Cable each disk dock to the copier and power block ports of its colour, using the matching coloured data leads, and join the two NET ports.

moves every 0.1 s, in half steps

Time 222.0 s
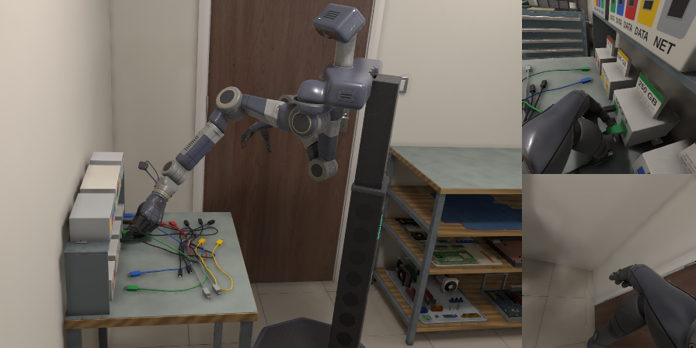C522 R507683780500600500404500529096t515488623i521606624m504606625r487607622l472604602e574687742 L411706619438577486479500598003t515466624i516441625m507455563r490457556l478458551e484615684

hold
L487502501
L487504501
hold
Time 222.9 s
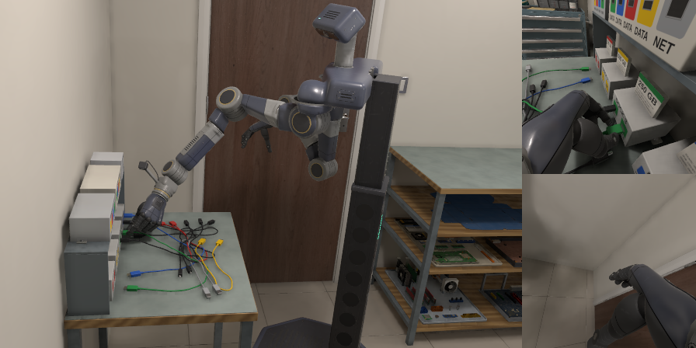C522 R507683780500600500404500529096t515488623i521606624m504606625r487607622l472604602e574687742 L411706619438577487479500598004t515466624i516440626m507455563r490457556l478458551e484615684

L506502500498498512500t500502500i500498500
L510506502494496521500t500503500i500497500
L516506502495496526500t500503500i500497500
L522506504494494528500
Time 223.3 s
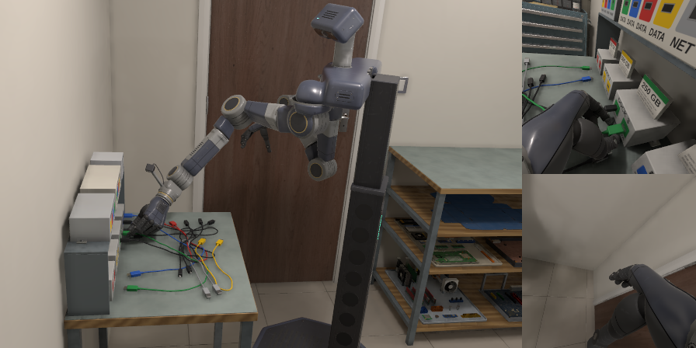C522 R506683780500600500404500529096t515488623i521606624m504606625r487607622l472604602e574687742 L413707619428568483477500597009t515470624i515437626m507455563r490457556l478458551e490624691

L522506504492494527500m500501503r500501502l500501502
L516508502494496523500t500501500m500503504r500501503l500501503
L510506502497498514500m499501507r500502507l501502506
Lm499500504l500501503
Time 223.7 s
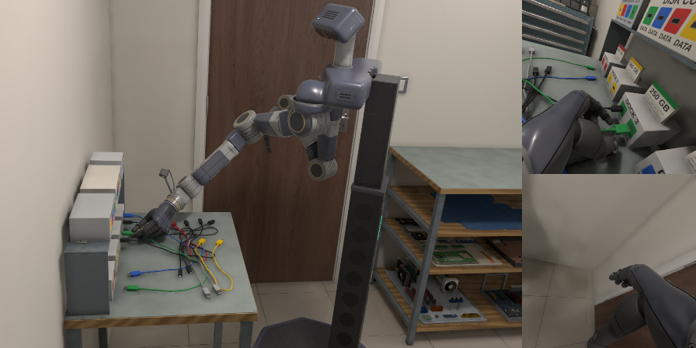C522 R507683780500600500404500529096t515488623i521606624m504606625r487607622l472604602e574687742 L416708620419554478474500597010t515471624i515435626m507458567r490459559l478459554e500637695

Lm500500503r500501503
Lm500500502r500500502l500500502
Lt500497501i500506500m500499505r500500504l501501504
L501498498499498502500t500496501i500507500
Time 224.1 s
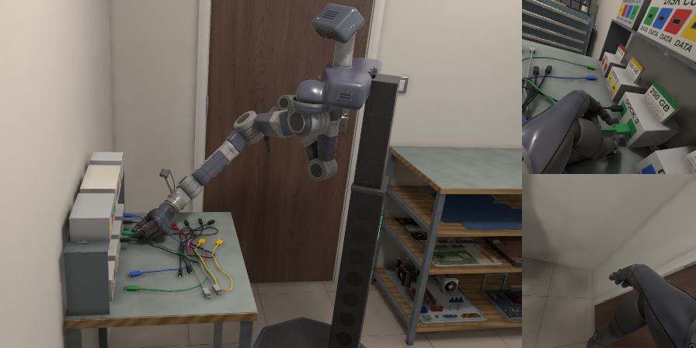C522 R506683780500600500404500529096t515488623i521606624m504606625r487607622l472604602e574687742 L416708620419554478474500596008t515470625i515437626m506457572r490460565l479461558e500637695

L499498497t500496500i500507499
L499500497500498500500t500494500i501507500m500500501
L501500498t500494500i500502500
Lt500498499i500503499
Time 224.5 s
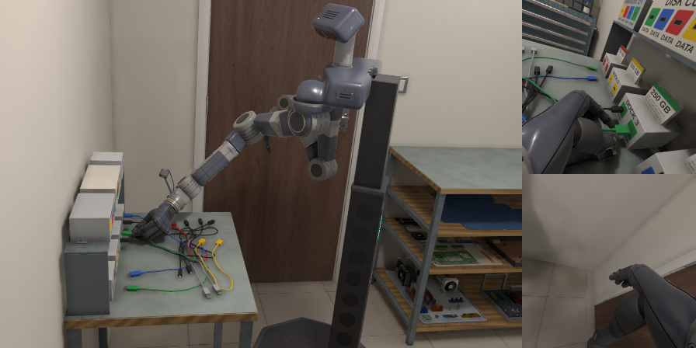C522 R507683780500600500404500529096t515488623i521606624m504606625r487607622l472604602e574687742 L416708619419554477472500596001t514465625i516442626m506456574r490460566l479461560e500637695

Lt501490497i502511496m500500499r500500499l500500499
L498500499500502500500i502512497m500500497r500500497l500500498
Lt501491498l500500497
Lt502492498m500500497r500500497
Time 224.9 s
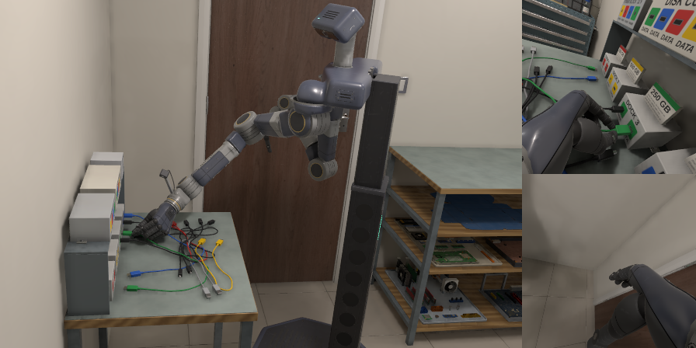C522 R507683780500600500404500529096t515488623i521606624m504606625r487607622l472604602e574687742 L416708619419554477473500596000t514462624i516446626m506456572r490460564l479461557e500637695

L497498501500502500500t502491497i502510496m500500497r500500497l501499498
Lt502490497i502511496m500500497l501499498
Lt502488496i502512495m500500497r500499497l500499498
Lt502488496i502514495m500500497l500500498
L496498500t502487495l500499498
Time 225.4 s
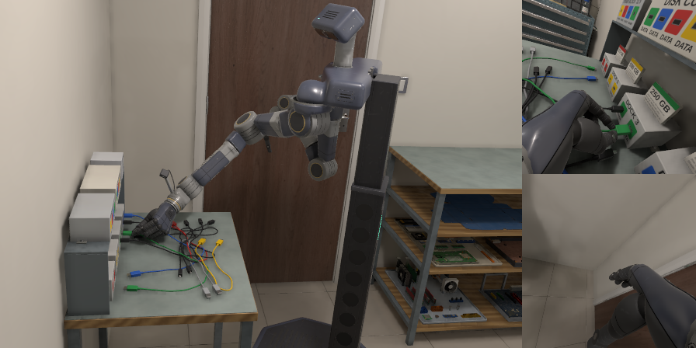C522 R507683780500600500404500529096t515488623i521606624m504606625r487607622l472604602e574687742 L416708620419554477473500596000t514462624i516446626m506456567r490459560l479460554e500637695

L493496502t503485495i503516494m500500498r499499498
L489496502t503484494i503517493
L486498503t503483494i503518492m500499498r500499498l500500499
L482500504
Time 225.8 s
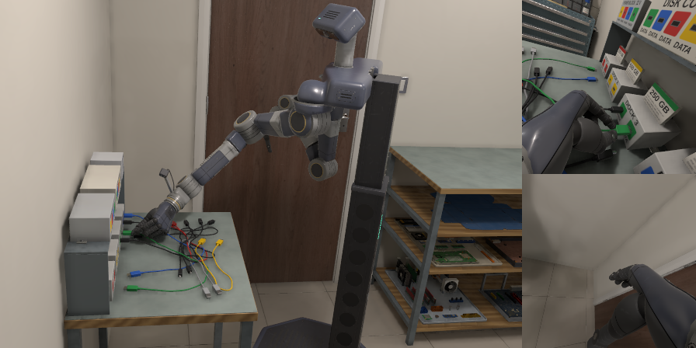C522 R507683780500600500404500529096t515488623i521606624m504606625r487607622l472604602e574687742 L416707619419554476472501596000t515461624i520447626m506456565r490458558l478459553e499637695

L479500505t504482493i503520491m500499498r500499498l500500499
L473502509
L473504509
L481504506
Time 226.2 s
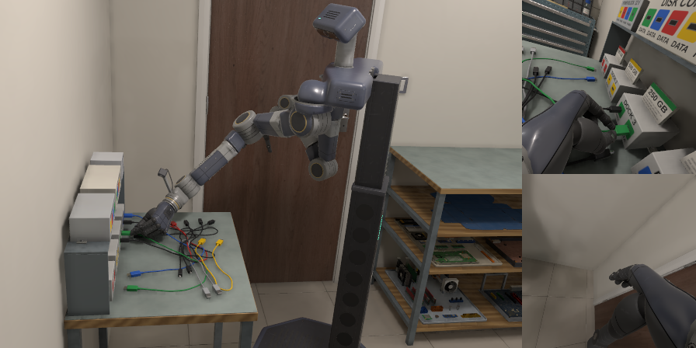C522 R507683780500600500404500529096t515488623i521606624m504606625r487607622l472604602e574687742 L415707620419554476472501596000t513461624i516447626m506455563r490457557l478459552e499637694

L482500504
hold
L481502506
Lt504481493i504520491m500500499r500499499l500499499
hold
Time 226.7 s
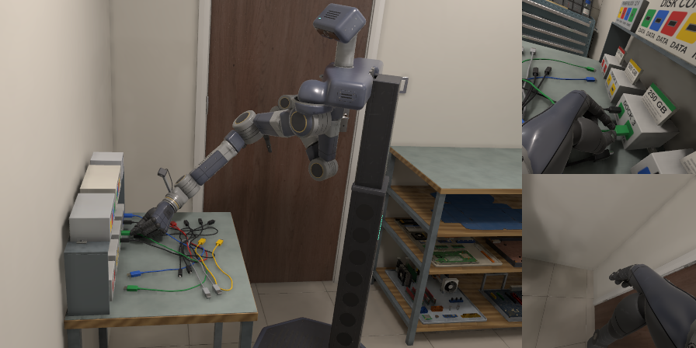C522 R507683780500600500404500529096t515488623i521606624m504606625r487607622l472604602e574687742 L414707620419554476472501596000t512460624i516446626m506455563r490457556l478458551e498637694

hold
L491502501t504484494i503518492m500500501r500501500l500501500
L503498499t503495498i501507497m500500502r500500503l501502503
L515488501t502507500i499493499m500500507r500504506l501502506
L528476504t500511500i495489499m500502510r500502509l501502507
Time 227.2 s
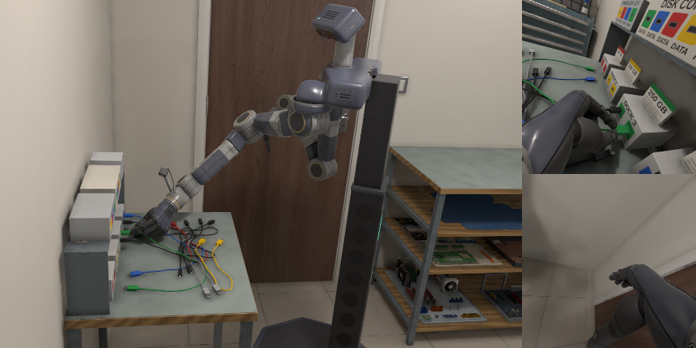C522 R506683780500600500404500529096t515488623i521606624m504606625r487607622l472604602e574687742 L415706620419554477473500596000t515460623i518446625m506455565r490458559l478460554e500636696

L552468498503502499500t500513501i497487500
L565458486501504496500t500507501i498492501r500500504
L569456468502504494500i499498500m500500502l500500502
L568458448503504492500r500500501
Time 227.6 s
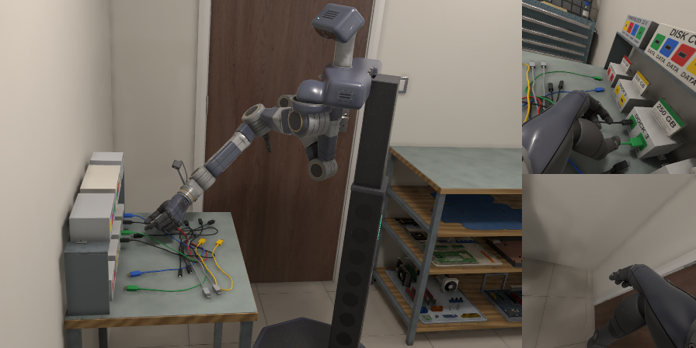C522 R507683780500600500404500529096t515488623i521606624m504606625r487607622l472604602e574687742 L428698617420556480476500597011t515472624i515434625m506457574r490460566l479461559e507631702

L557470427502506490500i500501500
L544482414502506490500
L535492404502506490500
L528498402502506490500
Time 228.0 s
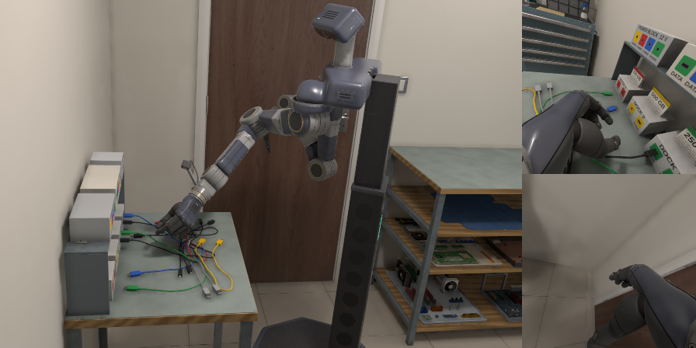C522 R506683780500600500404500529096t515488623i521606624m504606625r487607622l472604602e574687742 L439694599423562485480500598011t515472625i515435625m506457574r490460566l478461560e504635698

L524502400501506492500
L521502401501506492500e464560431
L521502401502506490500
L521504401502506490500
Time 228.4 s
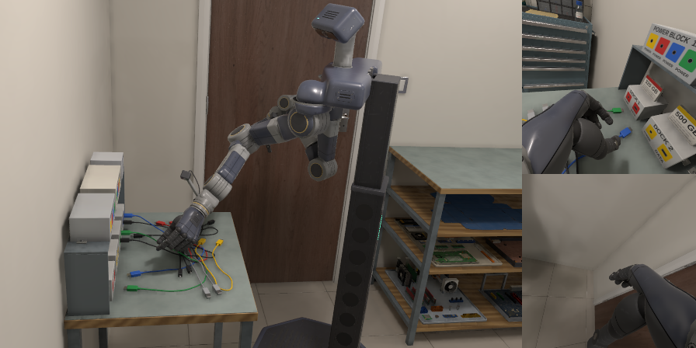C522 R506683780500600500404500529096t515488623i521606624m504606625r487607622l472604602e574687742 L444694577428568489485500599011t515472625i515435625m506457574r490460566l478461560e495648683

L514510403501506492500
L504516408501506492500
L486526427501506492500
L471534451501506492500
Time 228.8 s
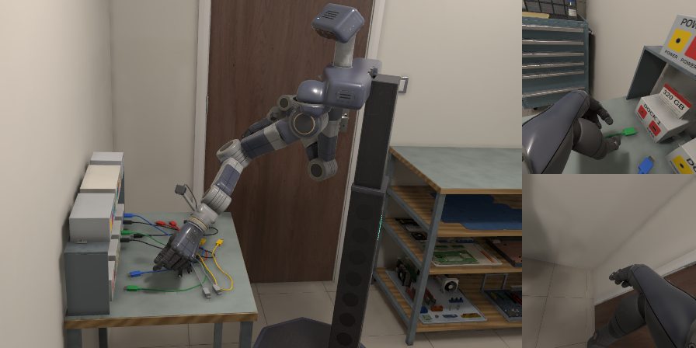C522 R506683780500600500404500529096t515488623i521606624m504606625r487607622l472604602e574687742 L444699557432573494490500600011t515472625i515435625m506457574r490460566l478461560e488655664

L468532477500504494500
L472524494500502496500
L485512501
hold
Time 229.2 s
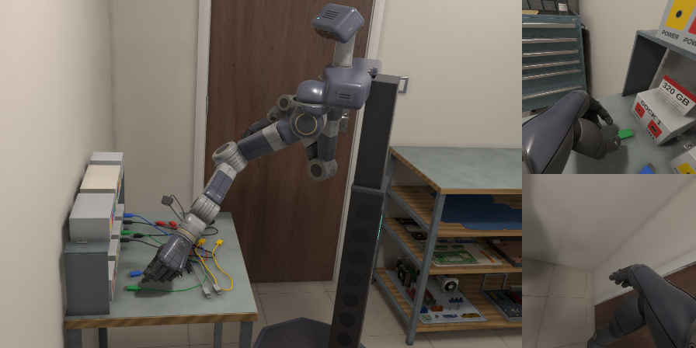C522 R506683780500600500404500529096t515488623i521606624m504606625r487607622l472604602e574687742 L438705554435576496493499600011t515472625i515435625m506457574r490460566l478461560e486655658

L502498501
hold
L500500500
L485506499
L473512499498502499500
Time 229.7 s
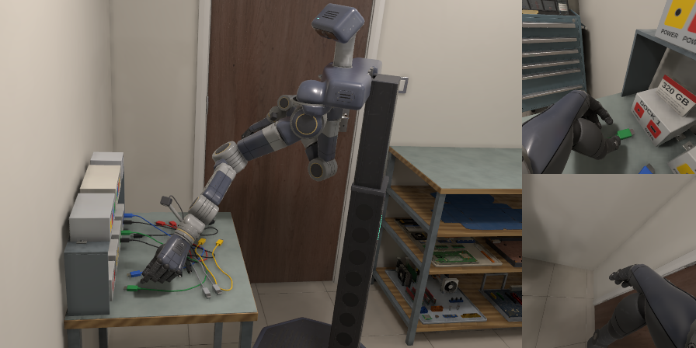C522 R506683780500600500404500529096t515488623i521606624m504606625r487607622l472604602e574687742 L437706554435576495492500600011t515472625i515435625m506457574r490460566l478461560e485654657

L471522498
L475530497
L487530500
L497524501
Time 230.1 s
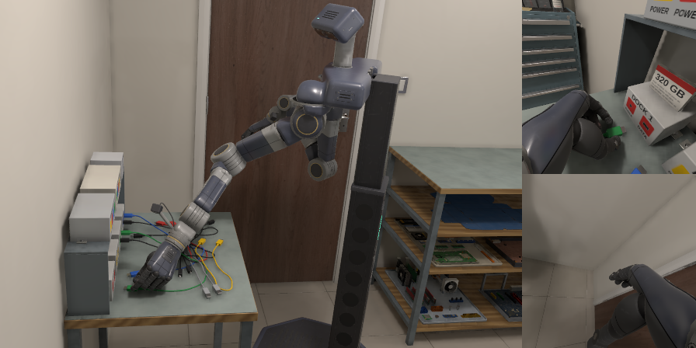C522 R506683780500600500404500529096t515488623i521606624m504606625r487607622l472604602e574687742 L431712554435576495493500600011t515472625i515435625m506457574r490460566l478461560e485655655

L502512501
hold
hold
Lt498500500
Lt498496500i500504500
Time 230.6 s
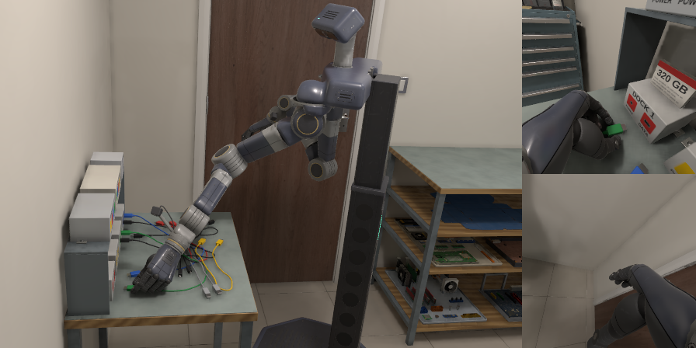C522 R507683780500600500404500529096t515488623i521606624m504606625r487607622l472604602e574687742 L431713554435576495493500600010t516471625i515435625m506457574r490460566l478461560e485656654

Lt499495500i500505500
Lt499494500i500505500
Lt499493499i501505500
Lt499495499i500502500
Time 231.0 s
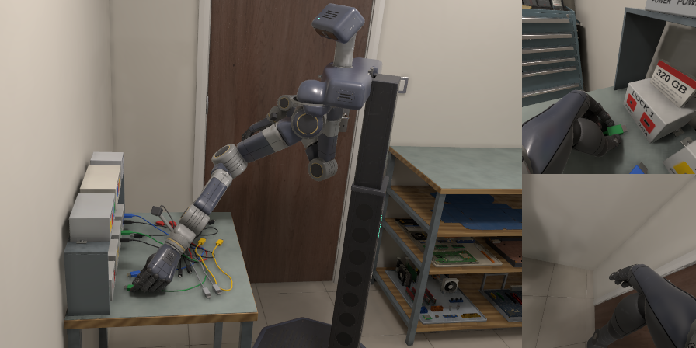C522 R507683780500600500404500529096t515488623i521606624m504606625r487607622l472604602e574687742 L431713554435576496493500600006t516469625i516440626m506457574r490460566l478461560e485656654

Lt499494498i501505498m500500499r500500499l501500499
Lt499490497i501509497m500500497r500500497l501500497
Lt500488496i502510496
Lm500500497r500500497l501500497
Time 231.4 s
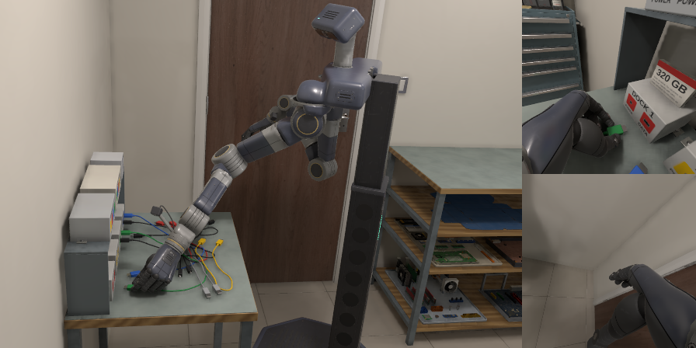C522 R506683780500600500404500529096t515488623i521606624m504606625r487607622l472604602e574687742 L431713554435576496493500600004t517468625i516441625m507457572r490460564l479461557e485656654

Lm500500497r500500497l501500497
Lm500500497r500500497
Lm500500497r500500497l500500498
Lm500500497r500500497l500500498
Lt499487496i501511497m500500497l500500498
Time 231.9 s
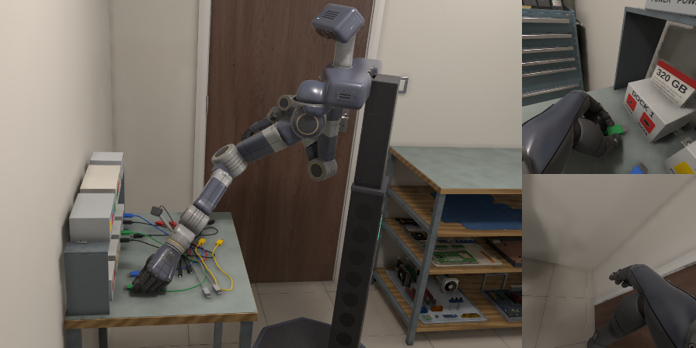C522 R506683780500600500404500529096t515488623i521606624m504606625r487607622l472604602e574687742 L431713554435576496493500600004t517468624i516441625m507456568r490460560l479461554e485656654

L503492499t500485496i502513496m500500497r500499498l500499498
L503484499500498500500t500484495m500500497r500499498
L501472498500488500500t500489497i501510497l500499499
L506464496500474500500t500494498i500507498m500499498r499499499l500499499e452414510
